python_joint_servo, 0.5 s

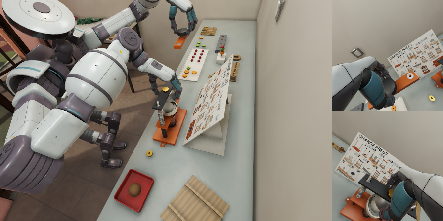R joints 142 58 -84 124 70 -97 80, 681 -226 237, 0 -2 -100, 95 -31 0, 66, tips 22 15 153, 34 101 155, 10 101 155. L joints 136 41 -65 102 78 -92 41, 766 106 361, 0 0 -100, -95 31 0, 48, tips 21 -23 153, 33 -91 154, 9 -90 154. Torso joints 277. Base. Camera 755 -737 697, -11 66 -74, 99 4 -11
right.servo_j([2.476, 1.005, -1.466, 2.165, 1.228, -1.700, 1.396])
right.gripper.move(0.066)
right.move_thumb(0.022, 0.015, 0.153)
right.move_index(0.034, 0.101, 0.155)
right.move_middle(0.010, 0.101, 0.155)
left.servo_j([2.369, 0.709, -1.129, 1.773, 1.361, -1.604, 0.719])
left.gripper.move(0.048)
left.move_thumb(0.021, -0.023, 0.153)
left.move_index(0.033, -0.091, 0.154)
left.move_middle(0.009, -0.090, 0.154)
torso.move(0.277)
base.move(0.000, 0.000, 0.000)

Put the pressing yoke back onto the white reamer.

right.servo_j([2.471, 1.006, -1.466, 2.170, 1.224, -1.699, 1.401])
right.gripper.move(0.051)
right.move_thumb(0.025, 0.052, 0.146)
right.move_index(0.032, 0.083, 0.152)
right.move_middle(0.009, 0.082, 0.151)
left.servo_j([2.371, 0.709, -1.128, 1.773, 1.362, -1.605, 0.720])
left.gripper.move(0.033)
left.move_thumb(0.024, -0.052, 0.146)
left.move_index(0.031, -0.075, 0.151)
left.move_middle(0.009, -0.078, 0.150)
